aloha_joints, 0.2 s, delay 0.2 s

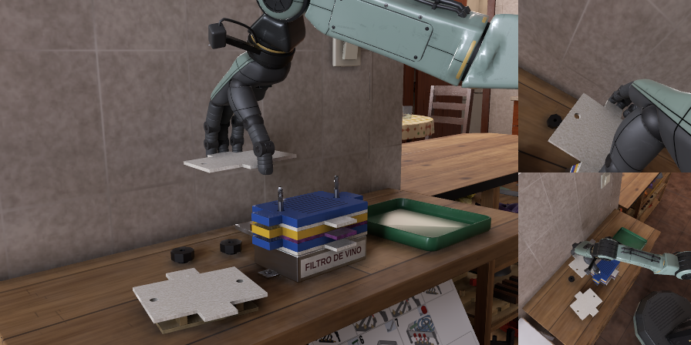R joints -54 26 86 -23 -83 37, 509 489 155, -1 -1 -100, 97 24 -1, 115, tips 20 -24 141, 27 138 142, 5 138 143, -17 133 142. Torso joints 749. Camera -241 657 286, 95 -25 -19, -26 -96 -3
[-0.950, 0.453, 1.500, -0.401, -1.453, 0.647, 1.00, 0.020, -0.024, 0.141, 0.027, 0.138, 0.142, 0.005, 0.138, 0.143, -0.017, 0.133, 0.142, 0.749]

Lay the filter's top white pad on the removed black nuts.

[-0.979, 0.590, 1.113, -0.478, -1.260, 0.849, 1.00, 0.019, -0.014, 0.144, 0.027, 0.127, 0.146, 0.006, 0.131, 0.144, -0.017, 0.132, 0.142, 0.749]
